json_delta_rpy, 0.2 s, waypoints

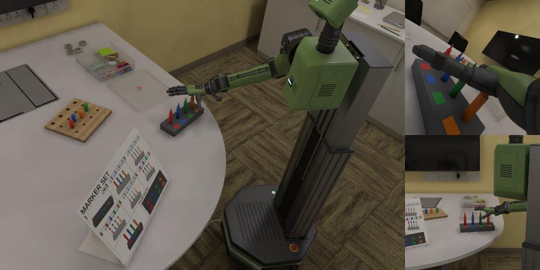R 471 -389 58, 46 -6 -89, 88 -10 46, 96, tips 123 12 37, 27 143 97, 4 153 102, -17 145 97. Base. Camera 706 1015 1247, -17 -69 -70, -98 16 8

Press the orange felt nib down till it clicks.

{"arm": {"position": {"x": 0.6, "y": -1.7, "z": -11.7}, "rotation": {"roll": 0.1, "pitch": 0.0, "yaw": -0.5}, "thumb": {"thumb_x": 0.2, "thumb_y": 0.8, "thumb_z": -0.2}, "index": {"index_x": 0.1, "index_y": 0.1, "index_z": -0.1}, "middle": {"middle_x": 0.3, "middle_y": -1.0, "middle_z": 1.7}, "ring": {"ring_x": 0.0, "ring_y": 0.1, "ring_z": -0.1}}}
